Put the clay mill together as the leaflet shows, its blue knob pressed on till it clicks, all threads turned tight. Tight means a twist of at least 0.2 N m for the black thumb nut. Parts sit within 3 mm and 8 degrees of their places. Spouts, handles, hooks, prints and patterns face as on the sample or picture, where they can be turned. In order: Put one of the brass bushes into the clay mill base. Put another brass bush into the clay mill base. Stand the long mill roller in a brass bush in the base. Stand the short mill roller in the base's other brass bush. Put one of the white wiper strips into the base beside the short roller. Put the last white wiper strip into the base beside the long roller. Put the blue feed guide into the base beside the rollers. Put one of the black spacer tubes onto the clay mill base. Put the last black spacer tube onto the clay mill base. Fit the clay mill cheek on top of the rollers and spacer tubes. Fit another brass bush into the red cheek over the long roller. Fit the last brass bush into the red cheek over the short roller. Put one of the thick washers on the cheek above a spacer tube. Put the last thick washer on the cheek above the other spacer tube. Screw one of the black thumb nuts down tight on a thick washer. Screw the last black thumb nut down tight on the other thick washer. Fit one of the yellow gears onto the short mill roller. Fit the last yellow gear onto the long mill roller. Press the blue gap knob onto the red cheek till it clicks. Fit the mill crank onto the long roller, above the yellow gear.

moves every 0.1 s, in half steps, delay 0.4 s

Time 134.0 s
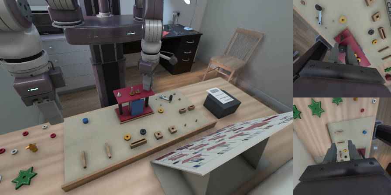C541 R445568308500600500453501588037e429467360 L503590372500600500452500412025e501469402

hold
hold
hold
L501496502500472500510
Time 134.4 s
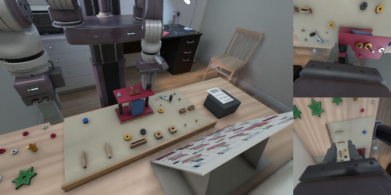C541 R445568308500600499453501588037e429467360 L503590372500600500404500471025e501469402

L499496503500440500507
L499496503500414500500
L502498504500396500500
L502500504501390502500
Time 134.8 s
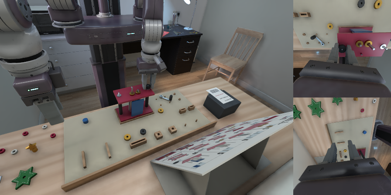C541 R445568308500600499453501588037e429467360 L503590372500600500404500473025e501469402

L501500502501388502500
L501500502500388500500
L499498503500388500500
L499498503500388500500
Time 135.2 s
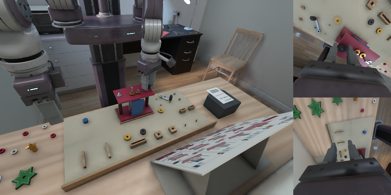C541 R444568308500600499453501588037e429467360 L503590372500600500442500419032e501469402

L501498502501388502500
L501498502501386502500
L501498502500388500500
L499498503500388500500
